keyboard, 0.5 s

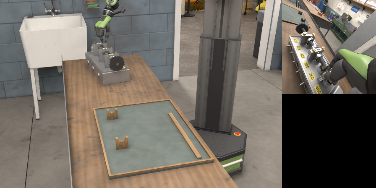R -221 544 1886, 0 100 -1, -60 0 -80, 3, tips 17 35 125, 15 61 125, 7 45 70, -11 41 61. Base. Camera 1562, -1 43 90, 100 1 0

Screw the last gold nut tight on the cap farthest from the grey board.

> x3 thumb -14 6 0 index 12 -5 0
